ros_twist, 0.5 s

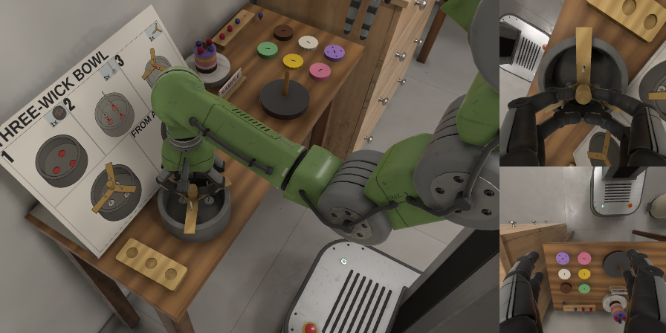R 328 -322 217, 0 0 -100, 0 100 0, 126, tips 18 -74 147, 18 74 147, -18 74 147, -18 -74 147. L 463 178 72, 0 0 -100, 88 47 0, 18, tips 18 18 130, 18 -17 131, -18 -10 127, -18 10 127. Base. Camera 146 521 793, 28 -50 -82, -86 -51 1

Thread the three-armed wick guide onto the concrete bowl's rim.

right_twist: {linear: {x: 0.000, y: 0.000, z: 0.000}, angular: {x: 0.00, y: 0.00, z: 0.00}}
right_gripper: {position: 0.126}
right_thumb: {thumb_x: 0.000, thumb_y: 0.000, thumb_z: 0.000}
right_index: {index_x: 0.000, index_y: 0.000, index_z: 0.000}
right_middle: {middle_x: 0.000, middle_y: 0.000, middle_z: 0.000}
right_ring: {ring_x: 0.000, ring_y: 0.000, ring_z: 0.000}
left_twist: {linear: {x: -0.004, y: 0.000, z: 0.113}, angular: {x: 0.00, y: 0.00, z: 0.00}}
left_gripper: {position: 0.038}
left_thumb: {thumb_x: 0.000, thumb_y: 0.018, thumb_z: 0.000}
left_index: {index_x: 0.000, index_y: -0.017, index_z: 0.000}
left_middle: {middle_x: 0.000, middle_y: -0.029, middle_z: 0.006}
left_ring: {ring_x: 0.000, ring_y: 0.029, ring_z: 0.006}
cmd_vel: {linear: {x: 0.000, y: 0.000}, angular: {z: 0.000}}
